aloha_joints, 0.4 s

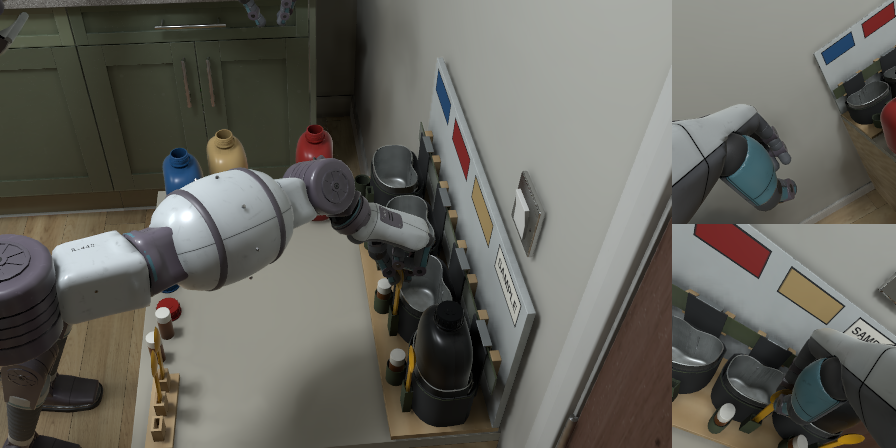R joints 124 47 -102 91 -122 53 -124, 905 -233 168, 10 -1 -99, 99 4 10, 0, tips 21 47 153, 25 67 155, 9 55 79. L joints 122 85 -83 131 59 -70 57, 629 387 284, 15 2 -99, -98 -11 -15, 23, tips 21 -36 153, 29 -80 155, 5 -80 155. Torso joints 417. Base. Camera 816 -1060 1102, -2 71 -70, 100 4 1
[2.123, 1.481, -1.444, 2.289, 1.035, -1.229, 0.996, 0.20, 0.021, -0.036, 0.153, 0.029, -0.080, 0.155, 0.005, -0.080, 0.155, 2.166, 0.813, -1.787, 1.596, -2.130, 0.924, -2.162, 0.00, 0.021, 0.047, 0.153, 0.025, 0.067, 0.155, 0.009, 0.055, 0.079, 0.417, 0.000, 0.000, 0.000]

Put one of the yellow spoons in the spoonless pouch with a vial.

[2.122, 1.479, -1.446, 2.287, 1.034, -1.228, 0.996, 0.20, 0.021, -0.036, 0.153, 0.029, -0.081, 0.155, 0.005, -0.080, 0.155, 2.145, 0.810, -1.805, 1.594, -2.168, 0.893, -2.130, 0.00, 0.025, 0.061, 0.148, 0.027, 0.052, 0.150, 0.009, 0.055, 0.079, 0.417, 0.000, 0.000, 0.000]
